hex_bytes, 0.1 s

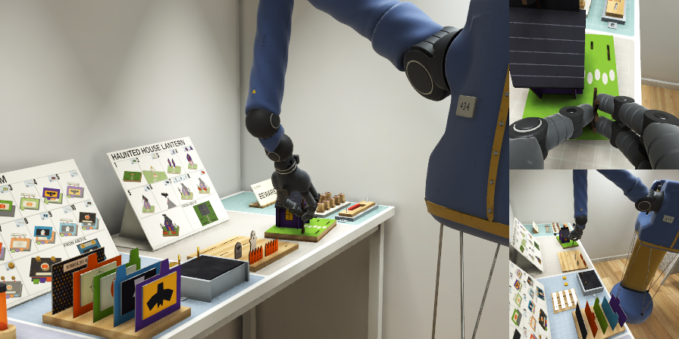R 135 482 2140, 28 79 55, 92 -4 -40, 0, tips 0 -11 176, 15 9 178, -15 10 178. Base. Camera 551, 0 17 99, 100 0 0

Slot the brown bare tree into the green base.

7F2803814800800800FFF800800800800800800800800800800800800
